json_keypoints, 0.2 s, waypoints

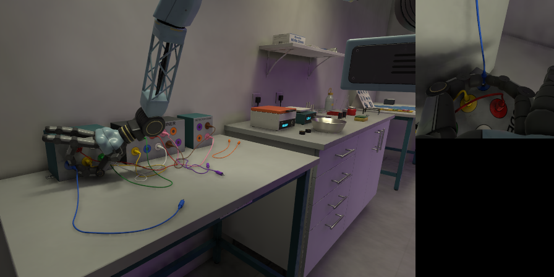R 866 405 53, 47 74 -49, 4 53 85, 4, tips 0 -16 159, 30 126 155, 0 11 161, -30 126 155. Camera 68 702 330, 62 -74 -24, -76 -65 2
{"arm": {"points": [810.2, 316.4, 111.9, 865.6, 398.5, 43.1, 866.7, 411.3, 63.5], "thumb": [0.0, -16.3, 158.7], "index": [30.3, 126.3, 155.4], "middle": [0.0, 11.1, 161.1], "ring": [-30.3, 125.9, 155.4]}}

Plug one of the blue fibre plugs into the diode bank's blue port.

{"arm": {"points": [810.6, 316.3, 112.2, 866.0, 399.7, 45.3, 866.9, 410.3, 62.2], "thumb": [0.0, -4.2, 151.4], "index": [30.3, 126.5, 155.8], "middle": [0.0, -7.8, 149.0], "ring": [-30.3, 126.6, 154.9]}}
